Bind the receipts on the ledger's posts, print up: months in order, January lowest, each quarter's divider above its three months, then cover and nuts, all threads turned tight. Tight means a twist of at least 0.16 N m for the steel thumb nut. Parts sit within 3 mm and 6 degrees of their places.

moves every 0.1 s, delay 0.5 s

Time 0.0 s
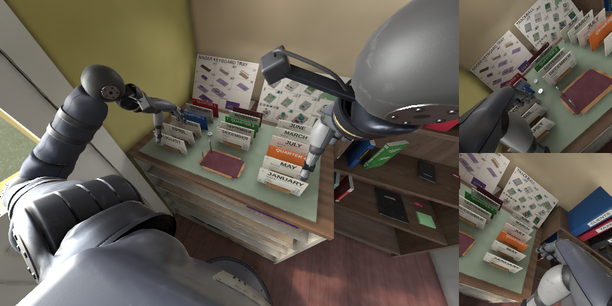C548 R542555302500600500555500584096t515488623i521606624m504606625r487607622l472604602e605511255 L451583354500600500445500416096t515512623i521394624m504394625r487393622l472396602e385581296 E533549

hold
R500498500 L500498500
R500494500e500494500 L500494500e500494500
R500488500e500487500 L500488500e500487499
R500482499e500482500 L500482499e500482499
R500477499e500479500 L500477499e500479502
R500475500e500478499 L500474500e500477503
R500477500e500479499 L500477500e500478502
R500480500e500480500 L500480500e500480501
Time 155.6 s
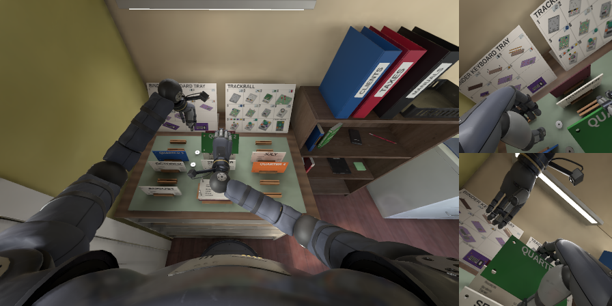C553 R489632360500570571503429570087t515495624i521597625m504597625r487596621l473594607e561624271 L458621378502599483499483401021t515471624i521435626m504436625r487435622l473433609e415595301 E500554

R498508480481500499500e489499500 L486509498507500501500
R498508481482500499500e487500499 L494504500
R498511479482500499500e491498504
R498514476483501499500e497498506
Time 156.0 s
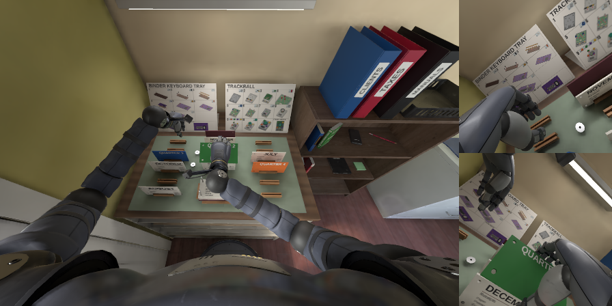C553 R488636350500588548502452588088t515494625i521597625m504597625r487596621l473594607e557626267 L443630377500600508498508400021t515471624i521435626m504436625r487435622l473433609e402603285 E500554

R498517474485501499500e498500499
R499518478490500499500
R500515484
R500508492
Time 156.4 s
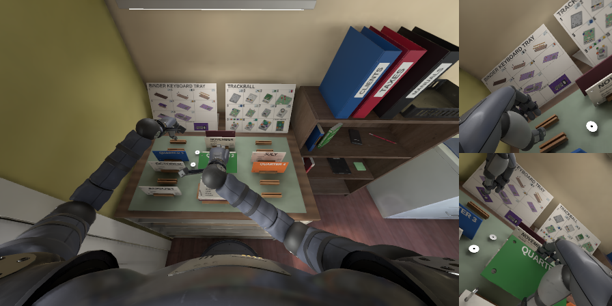C553 R487640340502598522501478598088t515494625i521597625m504597625r487596621l473594607e552626266 L438633377500598517498517402021t515471624i521435626m504436625r487435622l473433609e397605276 E500554

hold
hold
R500500500
R500500498
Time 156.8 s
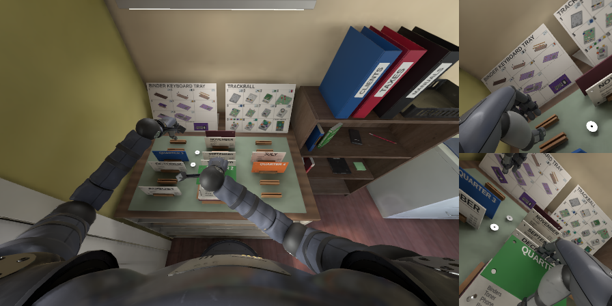C553 R486647329503600503501497600088t515494625i521597625m504597625r487596621l473594607e551626266 L438633377500598517498517402021t515471624i521435626m504436625r487435622l473433609e397605276 E500554

R500501490
R501502484
R500503487499499501500
R500504493
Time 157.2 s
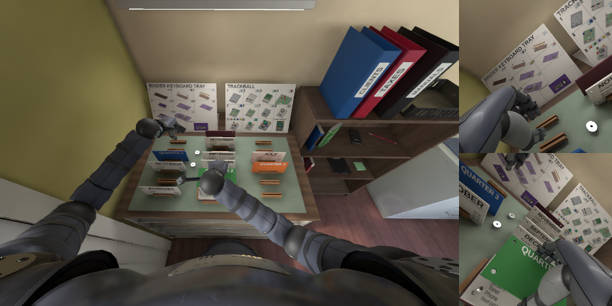C553 R486648328503600503501497600088t515494625i521597625m504597625r487596621l473594607e551626264 L438633377500599517498517402021t515471624i521435626m504436625r487435622l473433609e397605276 E500554

R500505498500500500500
R500507500
R500508500
R500508500
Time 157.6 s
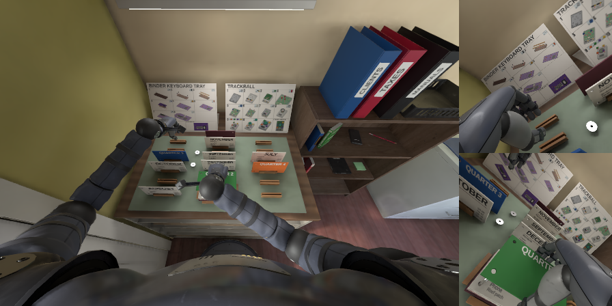C553 R486649324503600503501497600088t515494625i521597625m504597625r487596621l473594607e552627262 L438633377500599517498517402021t515471624i521435626m504436625r487435622l473433609e397605276 E500554

hold
hold
hold
R501502500 Lt500508500i500492500m500492500r500492500l500492500
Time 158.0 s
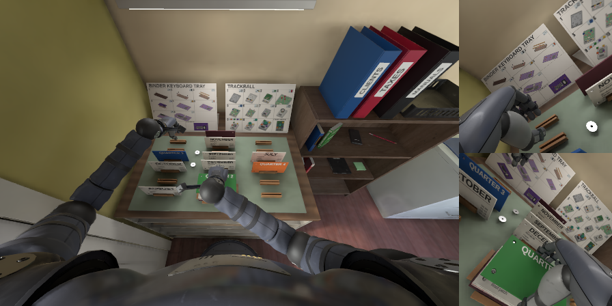C553 R486652323503600503501497600088t515494625i521597625m504597625r487596621l473594607e553628260 L438633377500599517498517401021t515471624i521435626m504436625r487435622l473433609e397605276 E500554

R501504500 Lt500516500i500484500m500485500r500486500l500487500
R500512500 Lt501523500i500477499m500482500r500479500l499480500
R500520500 Lt501526500i500475500m500479501r500475500l500479497
R500523499e506501498 Lt501523500i500478500m500473500r501476500l501480494
R500522499 Lt500523495i500476494m500474497r501481498l501480490
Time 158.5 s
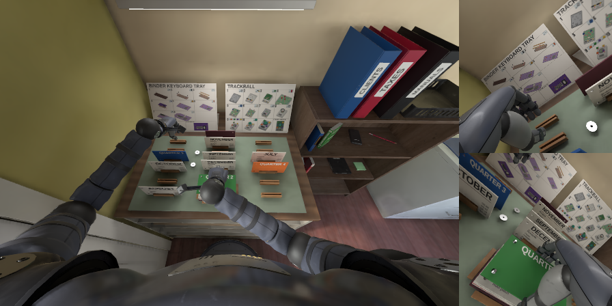C553 R486653323503600503500497600088t515494625i521597625m504597625r487596621l473594607e553628259 L438633377500599517498517402021t515471624i521435626m504436625r487435622l473433609e397605276 E500554

R500513500 Lt500518494m500481496r500483496
R500504500 Lt500510495m500489496r500488496
Ll499495497
hold
